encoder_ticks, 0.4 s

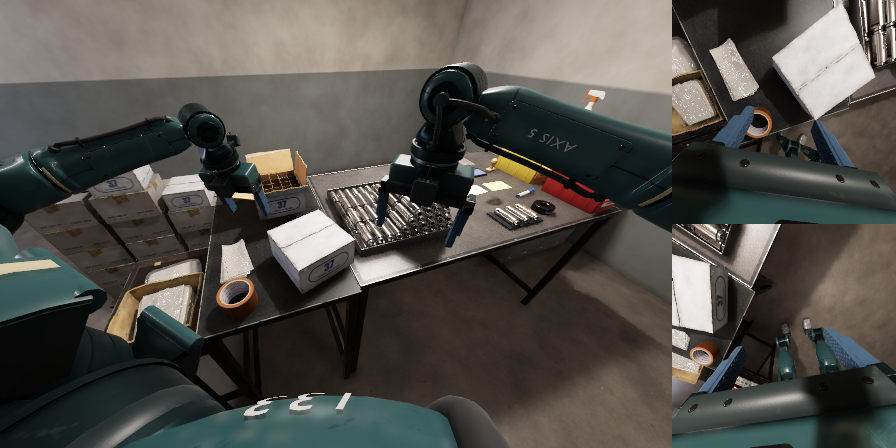R joints 98 4 -79 80 -84 103 -102, 440 50 346, 0 0 -100, 0 -100 0, 110. L joints 102 86 -93 111 88 -87 40, 413 432 286, 21 1 -98, 25 -97 5, 80. Torso joints 465. Camera 106 38 603, 69 35 -63, 45 -89 0
3160,2094,1151,2960,1090,3217,882,110,3207,3027,989,3307,3053,1060,2499,80,465

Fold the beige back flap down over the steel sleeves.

3161,2094,1151,2960,1090,3217,882,110,3207,3027,991,3307,3054,1058,2499,110,465
